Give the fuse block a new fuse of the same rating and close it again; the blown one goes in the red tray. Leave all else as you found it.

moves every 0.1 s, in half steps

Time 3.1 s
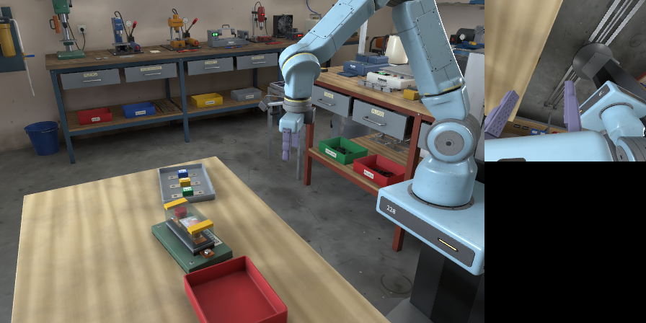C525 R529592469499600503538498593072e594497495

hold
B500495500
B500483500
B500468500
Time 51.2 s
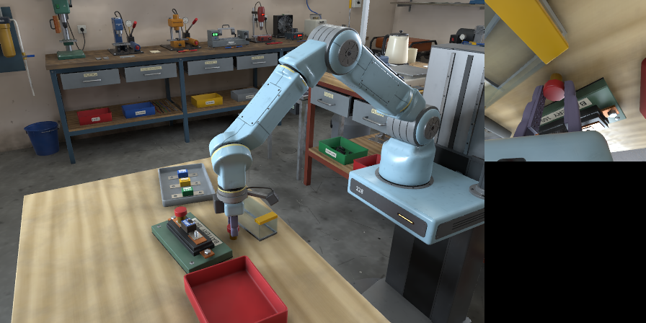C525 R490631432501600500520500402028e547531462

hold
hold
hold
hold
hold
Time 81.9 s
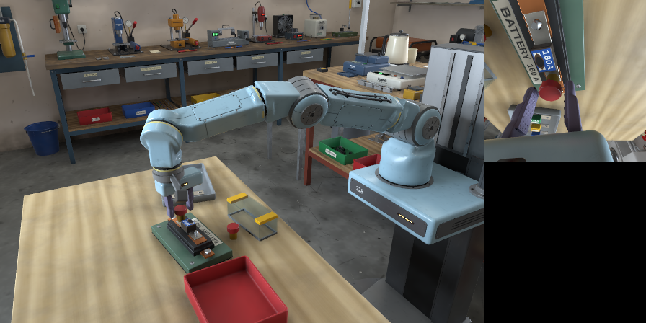C525 R454619435500600500416500446040e531560462

R495500517501606498500
R499500516501602498500
R501500517500606500500
R504500516500606500500
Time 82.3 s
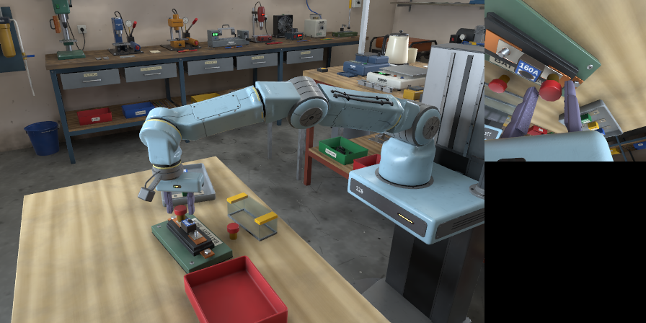C525 R454619438500600500401500512040e532560461

R508500515500608500500
R511500514500604500500
R513500506500584500500
R511500499501554498460
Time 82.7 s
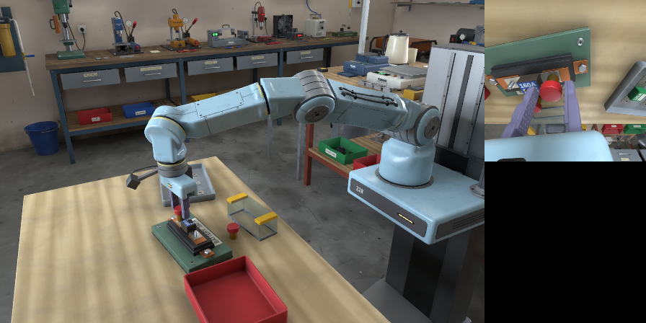C525 R456619441500600500444500583040e535556457

R507500496500526500500
hold
hold
hold
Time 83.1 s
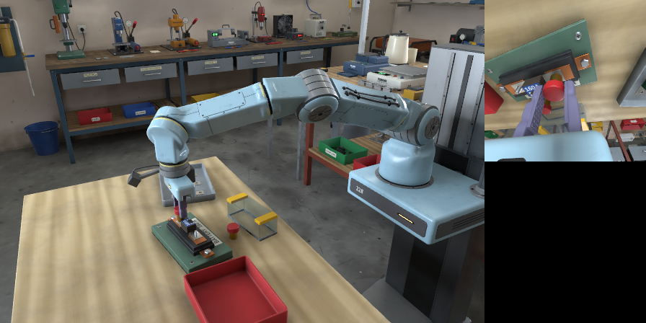C525 R457619441500600500454500589029e536555456

hold
R499498502500498500500
R496498499500472500500
R493498496500438500500
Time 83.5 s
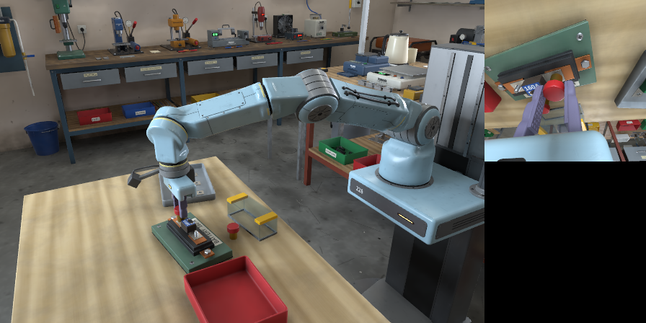C525 R457619440500600500446500584028e536555457

R492498491500412500500
R493498490499396502500
R495496488499392502500
R497496489499394502500
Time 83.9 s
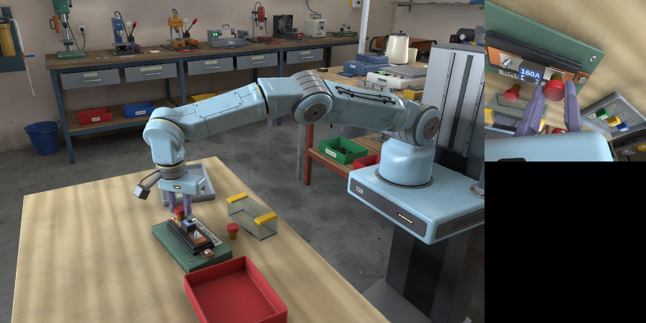C525 R455619439500600500407500536028e533557460

R500496487499394502500
R501496488499394502500
R503494488499394502500
R507494490499390502500
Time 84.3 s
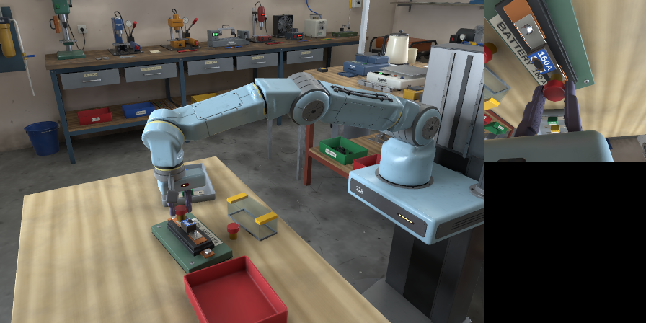C525 R456619436500600501414501449028e532558462

R509494490498390501500
R510494493498390501500
R512494495498388501500
R513494498498390501500
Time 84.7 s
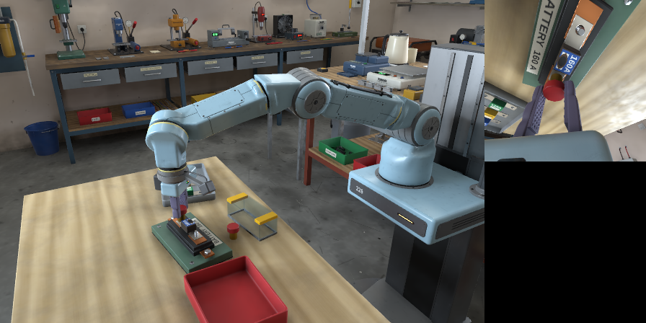C525 R458619434500600501481501402028e533554463

R512492501498390501500
R512492503498390501500
R511492505498390501500
R510492509498390499500
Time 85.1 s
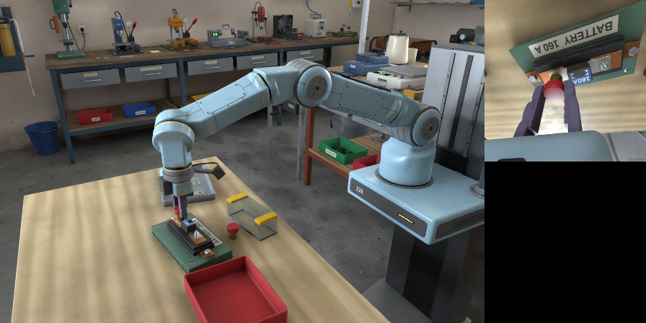C525 R461619435500600501559500420028e533549467

R507492510498390499500
R505490512498392501500
R503490511498394501500
R500490513499396502500
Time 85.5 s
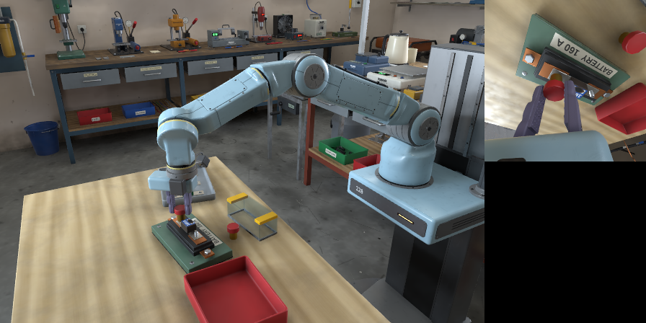C525 R462619437500600500599500489028e533546472

R497490512499396502500
R495494511500398500500
R495502511500404500500
R495502509500410500500
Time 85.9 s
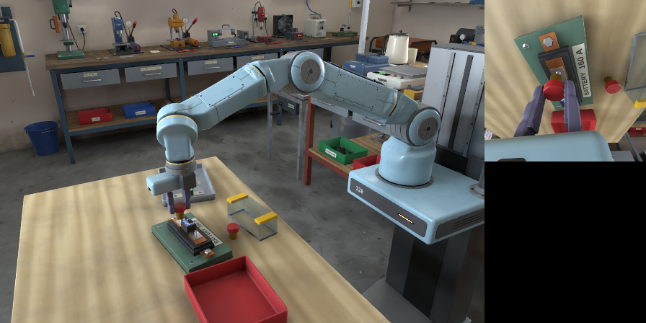C525 R461618439500600500579500561028e531546477

R493502508500424500500
R495502503500458500500
R499500502500488500500
R500500500
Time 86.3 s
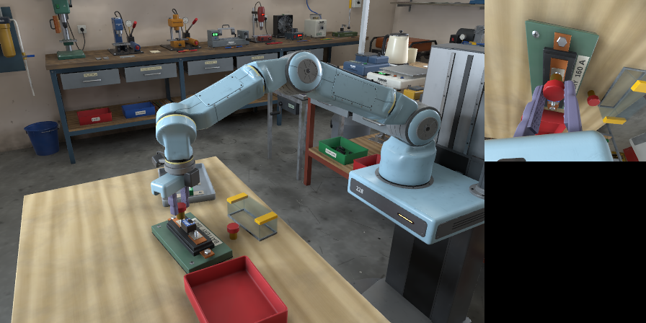C525 R460618441500600500553500585028e530547479

hold
R500498500
R500490500
R508486507
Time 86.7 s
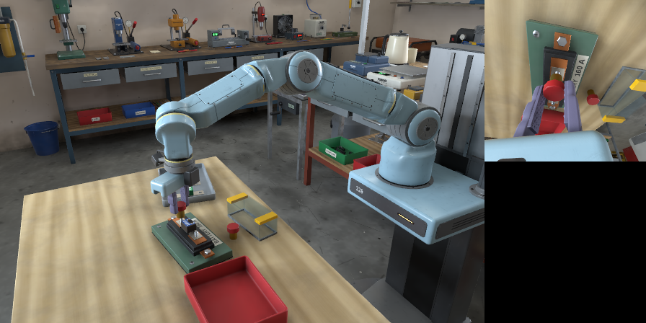C525 R460617441500600500553500585028e530547479

R533490524
R555500541
R568518551
R570540554
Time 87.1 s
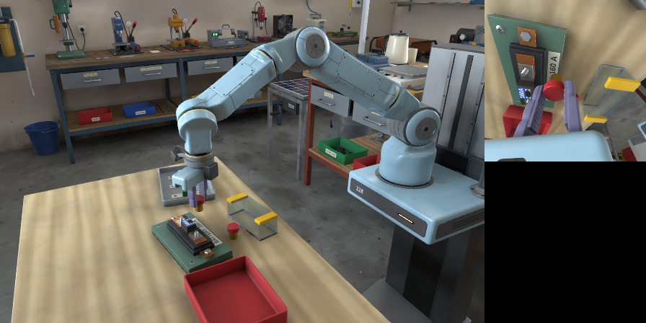C525 R472619450500600500553500585028e535534487

R555556545
R536562527
R517554511
R505532504
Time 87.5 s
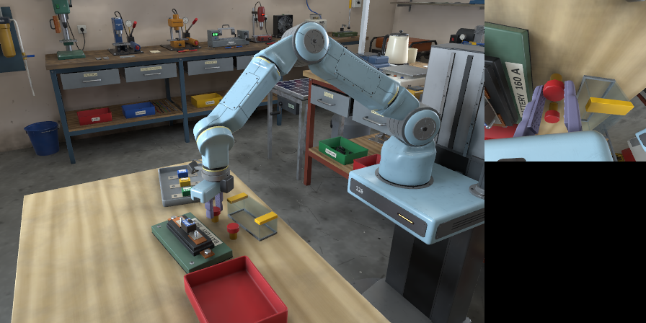C525 R479630455500600500553500585028e536532491

R500514500
R500506500
hold
hold
R500500500500500500512
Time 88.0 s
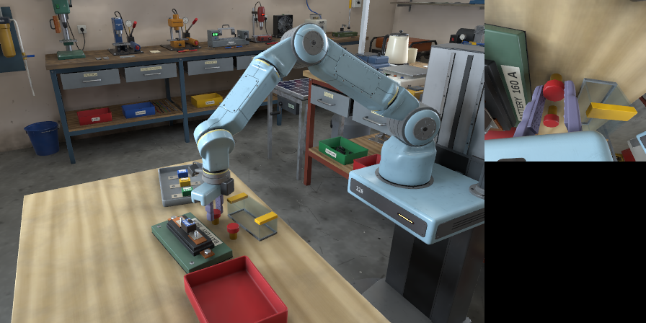C525 R479632455500600500553500585028e535532491

hold
hold
hold
hold
hold
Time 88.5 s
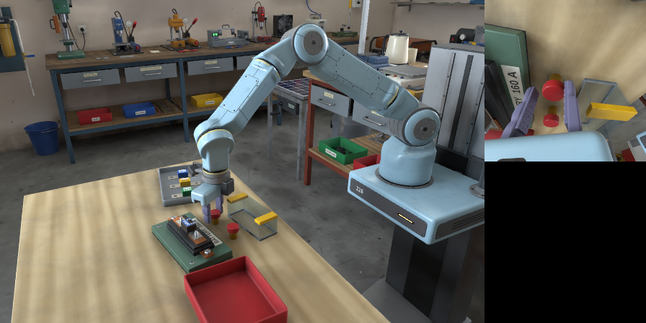C525 R479632455500600500553500585040e535532491

R503478505
R503456505501494502500
R489440488508470517500
R472442469514446531497
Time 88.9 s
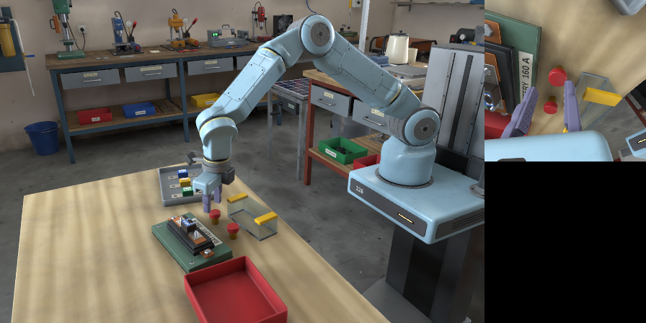C525 R477622454491600503539501592040e539528491

R466452459513430541500
R468470461509426547500
R470484462502426549500
R473494463495432544500
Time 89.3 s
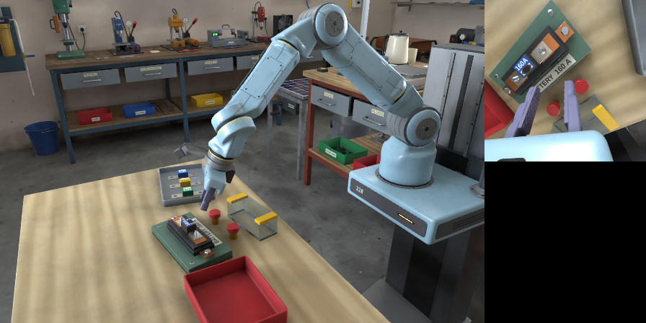C525 R471616446461592497492500600037e545521487

R477496466490434541500
R479496467487438536500
R485496473488452528500
R491498481488466519500
